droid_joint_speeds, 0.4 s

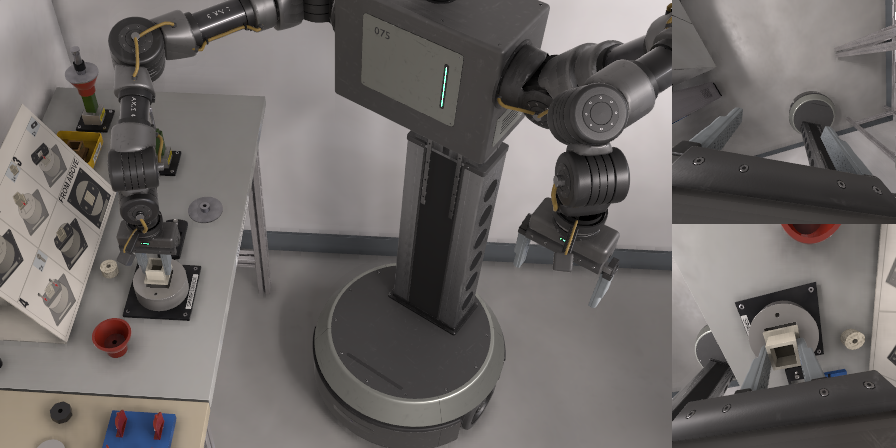R joints 89 30 -115 79 -65 4 107, 581 -292 85, 0 0 -100, 55 -84 0, 35. L joints -12 142 16 110 -65 45 134, 416 445 464, 0 0 -100, 0 -100 0, 110. Torso joints 820. Camera 1185 621 1413, -52 -39 -76, -60 80 0

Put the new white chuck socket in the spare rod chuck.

[-0.05, 0.00, 0.00, -0.03, 0.04, -0.01, -0.03, 1.00, 0.00, 0.00, 0.00, 0.00, 0.00, 0.00, 0.00, 0.00, 0.000]
